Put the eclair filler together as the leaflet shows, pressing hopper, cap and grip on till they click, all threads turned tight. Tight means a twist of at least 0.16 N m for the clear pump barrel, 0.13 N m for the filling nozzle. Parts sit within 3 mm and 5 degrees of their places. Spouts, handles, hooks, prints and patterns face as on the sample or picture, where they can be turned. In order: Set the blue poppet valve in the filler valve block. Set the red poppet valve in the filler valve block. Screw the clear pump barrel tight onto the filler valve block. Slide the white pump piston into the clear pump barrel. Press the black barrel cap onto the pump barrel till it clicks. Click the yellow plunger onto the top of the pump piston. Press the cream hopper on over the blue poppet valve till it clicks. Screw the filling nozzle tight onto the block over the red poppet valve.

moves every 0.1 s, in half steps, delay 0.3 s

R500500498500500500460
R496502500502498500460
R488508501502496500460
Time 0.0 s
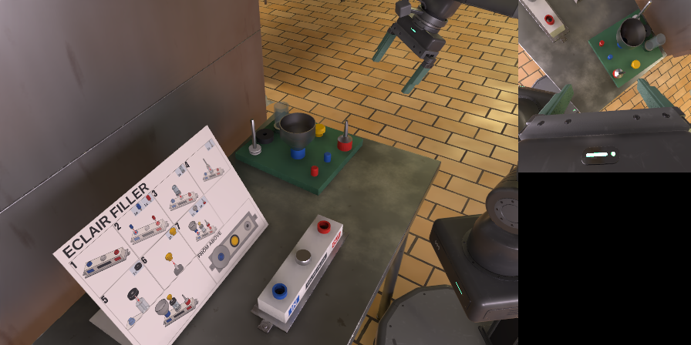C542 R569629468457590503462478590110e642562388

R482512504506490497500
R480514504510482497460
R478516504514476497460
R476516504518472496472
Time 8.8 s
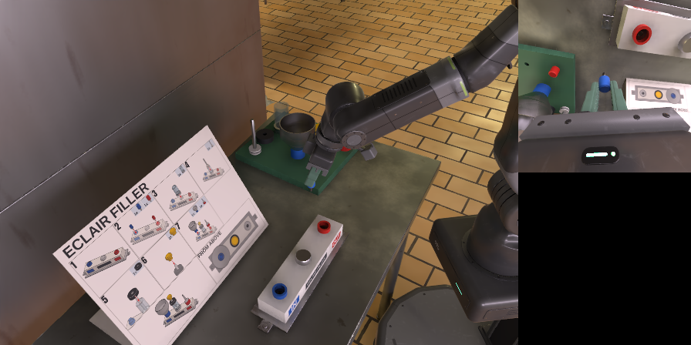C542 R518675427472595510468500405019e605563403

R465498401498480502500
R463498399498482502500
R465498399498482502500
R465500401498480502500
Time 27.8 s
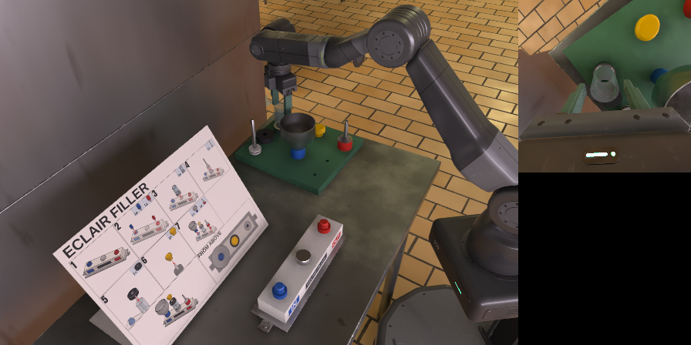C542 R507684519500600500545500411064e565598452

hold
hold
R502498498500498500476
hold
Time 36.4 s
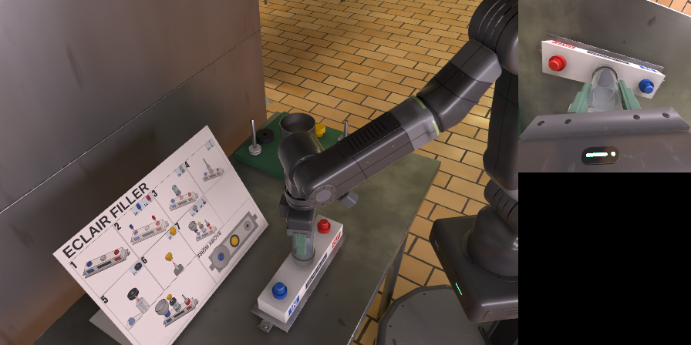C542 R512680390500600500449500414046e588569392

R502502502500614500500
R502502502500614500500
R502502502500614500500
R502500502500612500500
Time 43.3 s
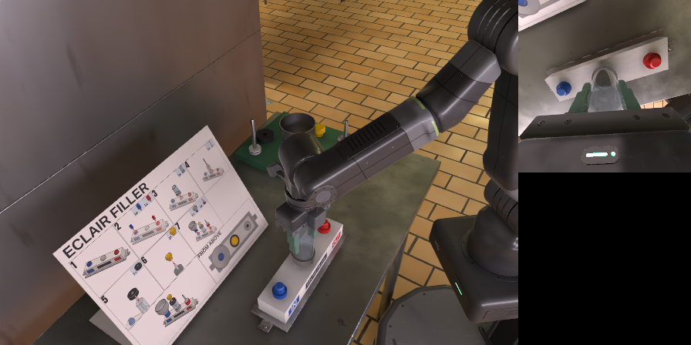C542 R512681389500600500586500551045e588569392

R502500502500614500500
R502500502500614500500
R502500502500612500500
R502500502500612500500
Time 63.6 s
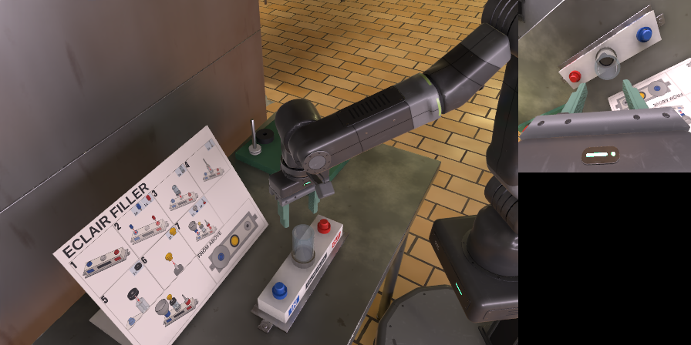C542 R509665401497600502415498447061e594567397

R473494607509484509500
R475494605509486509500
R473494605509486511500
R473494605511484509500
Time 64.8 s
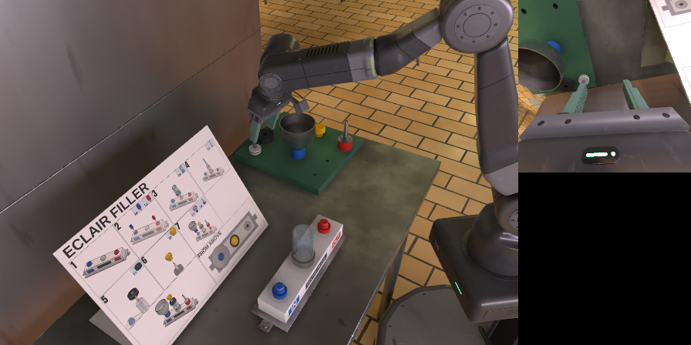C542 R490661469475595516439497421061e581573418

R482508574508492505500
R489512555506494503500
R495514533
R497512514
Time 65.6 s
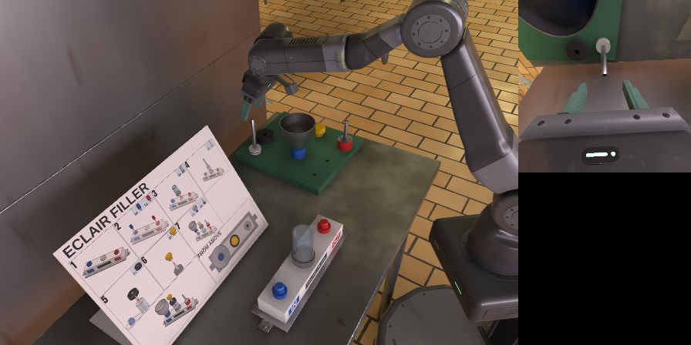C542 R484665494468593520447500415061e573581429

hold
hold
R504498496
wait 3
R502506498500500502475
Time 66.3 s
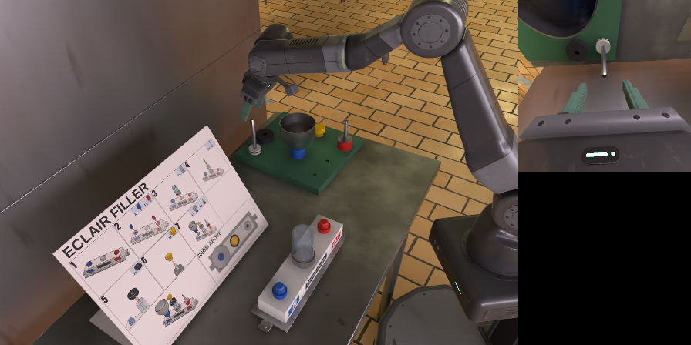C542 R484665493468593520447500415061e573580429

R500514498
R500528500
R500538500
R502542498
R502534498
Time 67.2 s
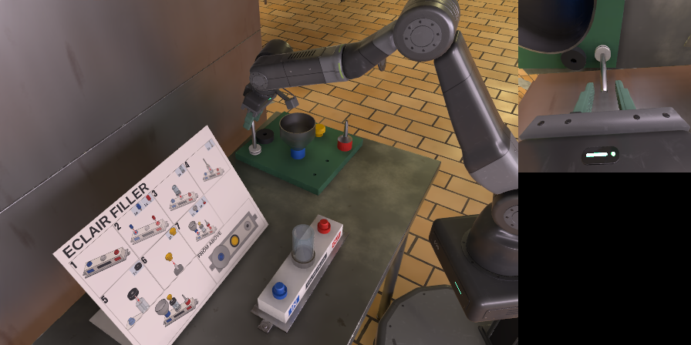C542 R483676494467592520447500415036e570583431

hold
hold
R502498498500500500471
hold
hold
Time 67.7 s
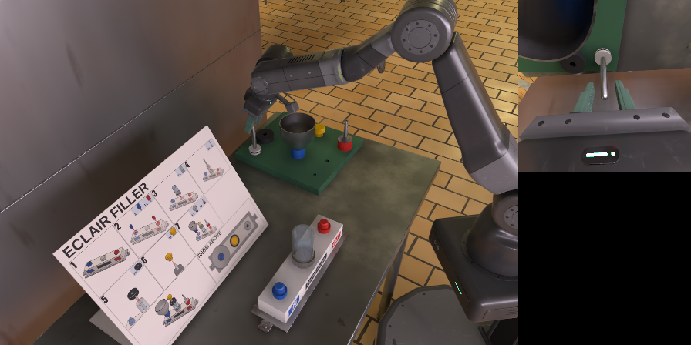C542 R484677493467592520447500415036e570583431

hold
hold
hold
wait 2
R502488498
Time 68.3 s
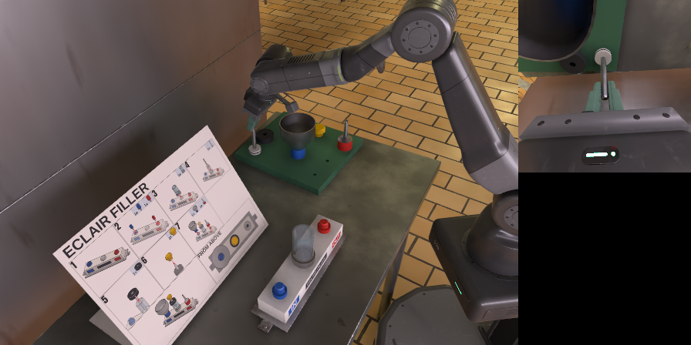C542 R484677493467592520447500415011e570583431

R502478496
R506464479500498500500
R512456459500496500500
R520452434500492500500
R523456416500488500500
R526462405500488500500
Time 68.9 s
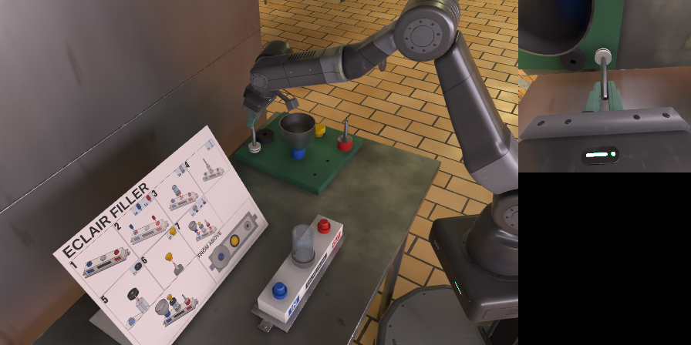C542 R484673491467592520448500415011e573580428

R525466401500488498500
R525470401500486498500
R527472401500486500500
R527470401498486500500
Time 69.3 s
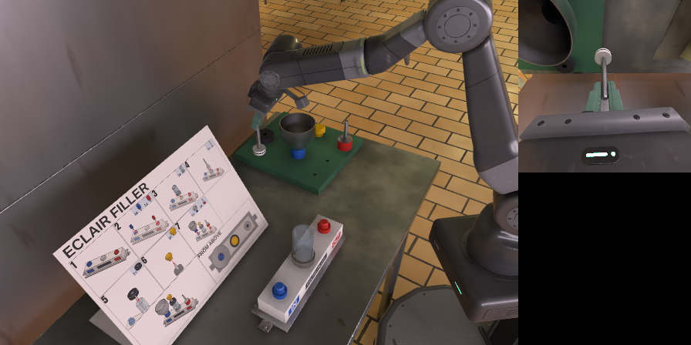C542 R489664473466592518455500411011e583572418

R527468399498486500500
R525470401500486500500
R527472401500486500500
R527472401500488500500
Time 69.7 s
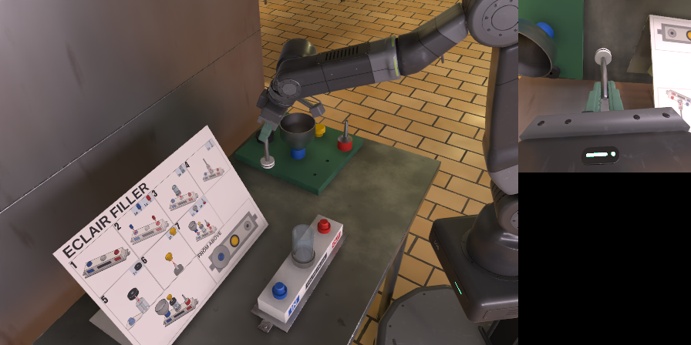C542 R494658452465593514464500407011e595567409

R527472401498488500500
R525470401498486500500
R526470403500486500500
R527472401500486500500
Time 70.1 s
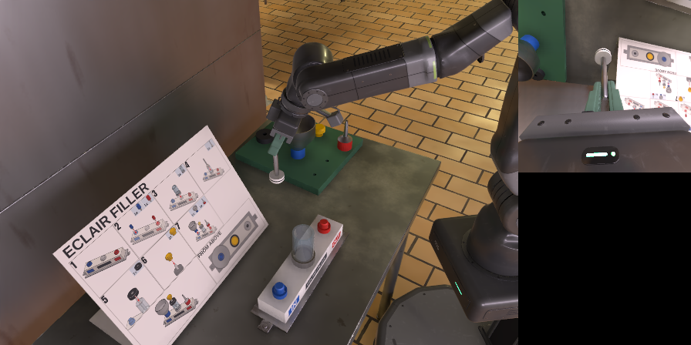C542 R500652431464593511473501404011e606563403

R525474401498486500500
R524476408498488500500
R523482416500490500500
R520492430500492502500
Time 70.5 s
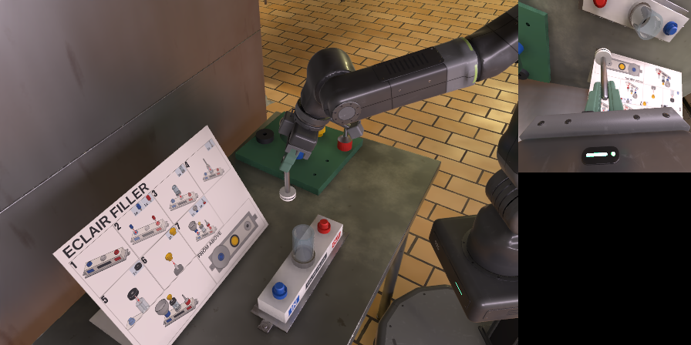C542 R505646410463593507483500401011e615562400

R515502444500494502500
R509508467
R505510484
R502506496
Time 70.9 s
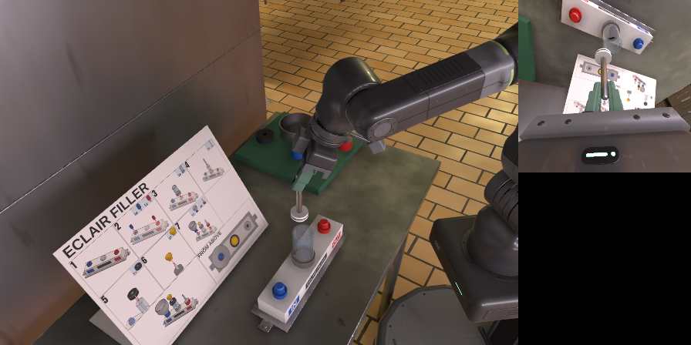C542 R510644393462592504490501401011e620561399

hold
hold
hold
hold
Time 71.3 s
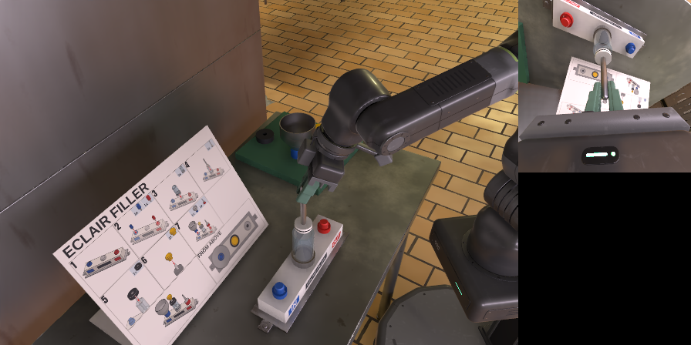C542 R511646389462592504491501400011e619561399

R500500502
hold
R500500502
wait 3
R502506500
R502514500
R502520500
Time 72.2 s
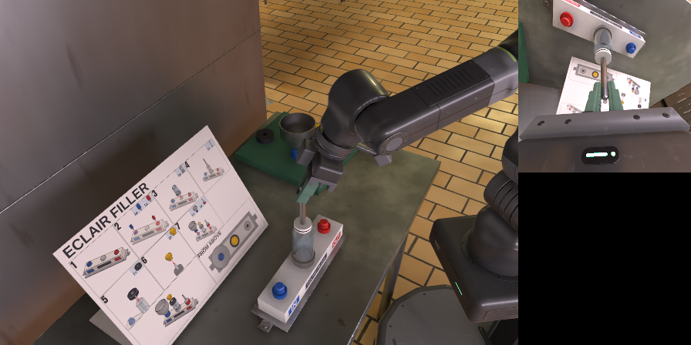C542 R510646390462592504491501400011e619561399

R502524502
R502532502
R500540500
R500552500
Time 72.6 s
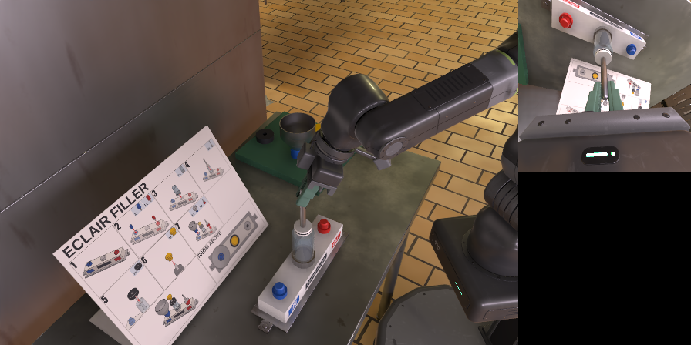C542 R510649390461592504490500400011e618561398

R500558502
R500556502
R500550502
R500538500
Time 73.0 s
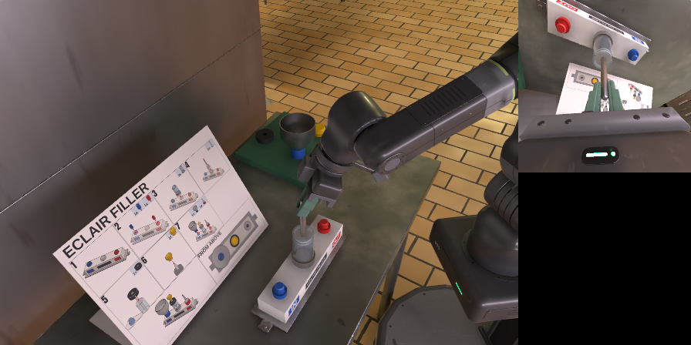C542 R510659390462592504491500400011e613562397

R500528500500500500500
R498520500
R498514502
R498516502
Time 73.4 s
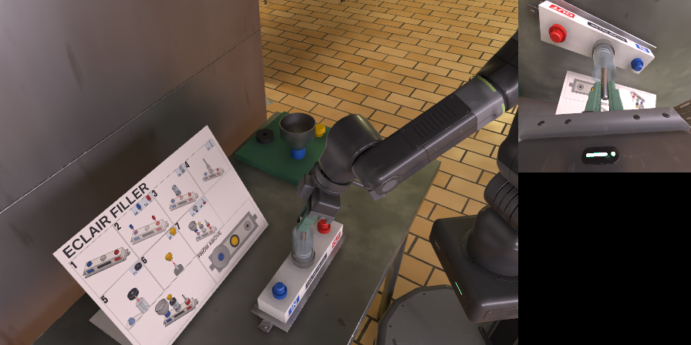C542 R510668390462592504491500400011e609563395

R498514502
R500508502
R502502502
R502500502
hold
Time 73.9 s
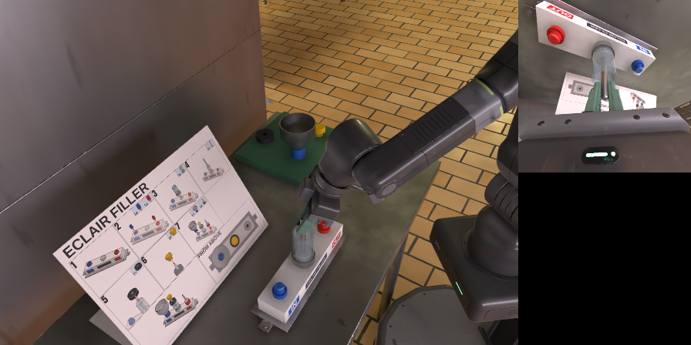C542 R510669390461592504491500400011e608563395

hold
R502500500500500500516
hold
hold
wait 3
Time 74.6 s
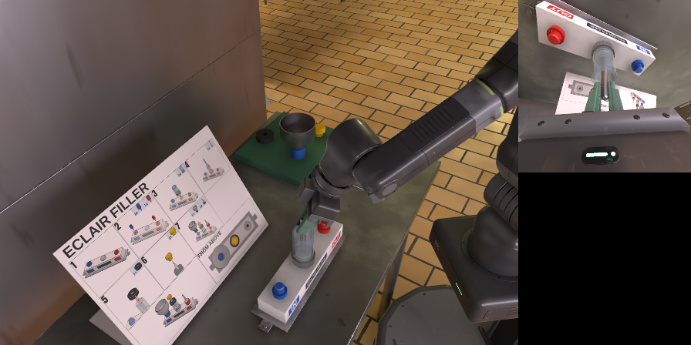C542 R510669390461592504491500400011e609563395

hold
hold
R500490502500500500540
R500476502500500500540
R500454504500500500526
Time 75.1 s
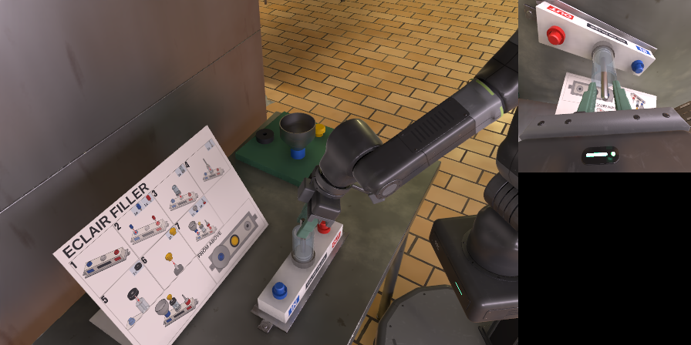C542 R510669390461592504491500400027e609563395

R499440510
R496448545500496498500
R489464581500492498500
R485482602500488500500
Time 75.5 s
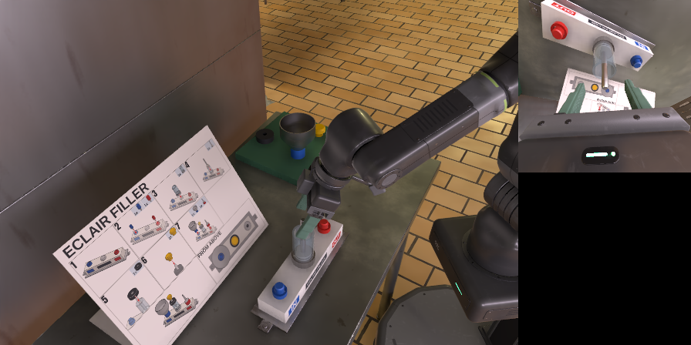C542 R510660391462592504491500400067e613562397

R483496606500488500500
R485504606500488500500
R483506606502488500500
R485506606502488500500
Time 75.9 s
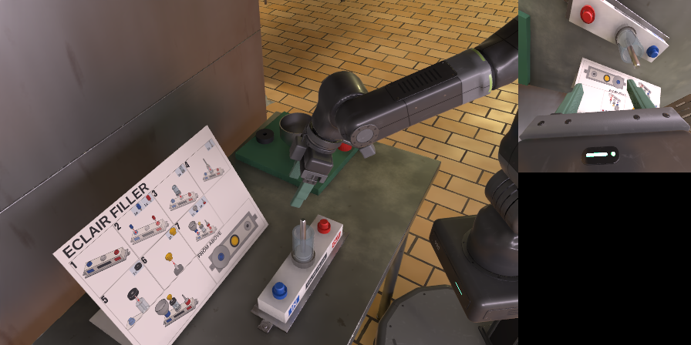C542 R507656410462593500498500400074e613562401

R485508606502486498500
R485506606500486500500
R485506604500488500500
R485506604502488500500
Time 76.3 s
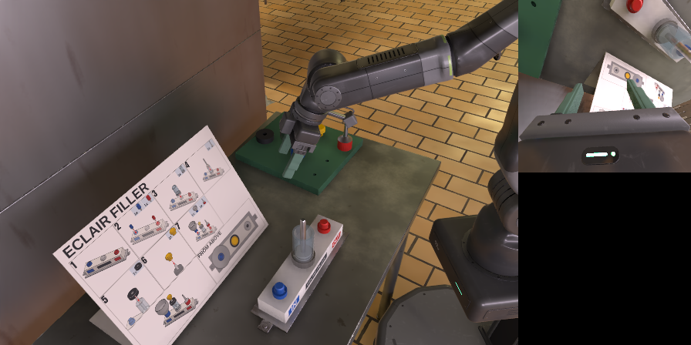C542 R504657433463593497508500400074e604564406

R485508604502488500500
R485508606500488500500
R485506606500486502500
R485506604502486502500
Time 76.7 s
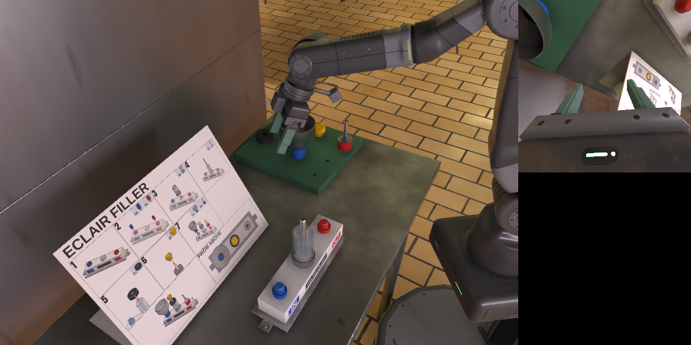C542 R500659456463593493518500402074e594567415

R487506604502488502500
R487506604500488500500
R487506604500488500500
R487510598500488502500
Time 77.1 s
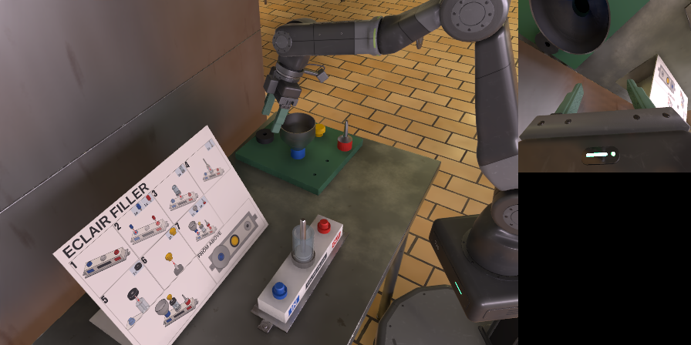C542 R496661478464593489527500404074e585574428

R488514589500490502500
R490516573502492502500
R493518555
R497518530
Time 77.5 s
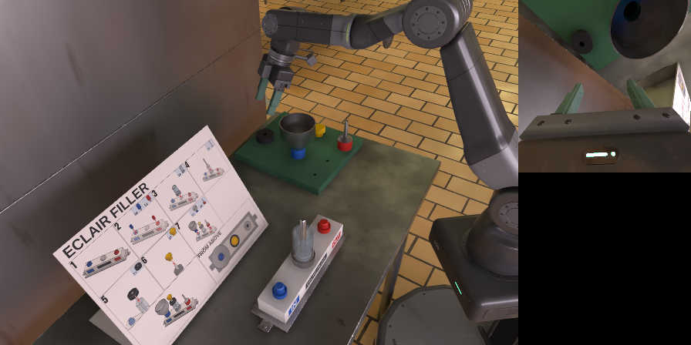C542 R493663500465592485536499407074e576584443

R499516514500500500500
hold
R502502498
hold
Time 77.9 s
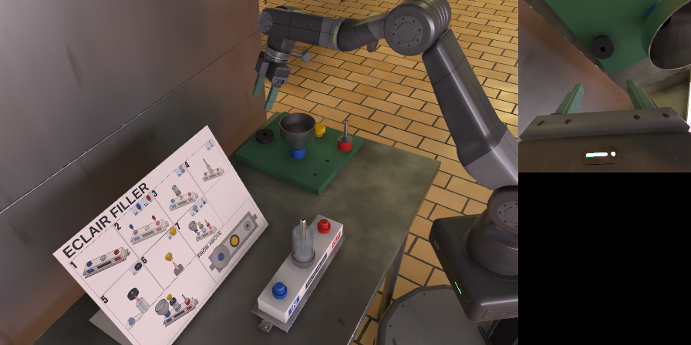C542 R492667508465592485538500407074e572590449

R502498498
hold
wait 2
R504496496
hold
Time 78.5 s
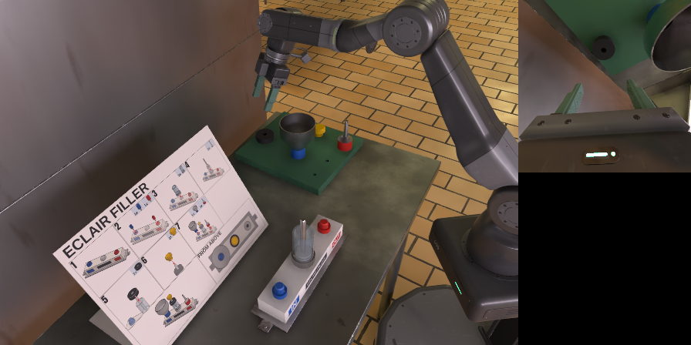C542 R492668509465592485538500407074e572590449

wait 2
R502506498
R502516498
R502534498
R502548498
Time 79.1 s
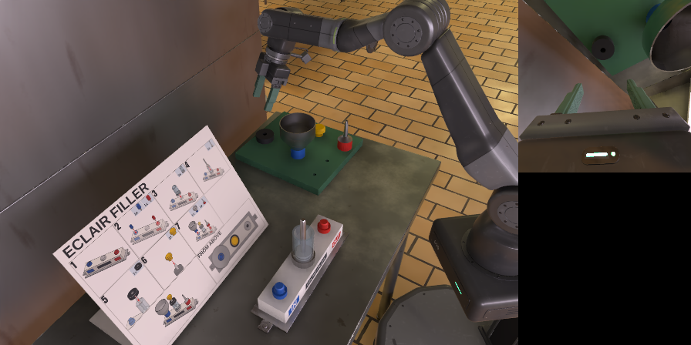C542 R492668508465592485538500407074e572590448

R502562498
R504566498
R504560498
R502546498
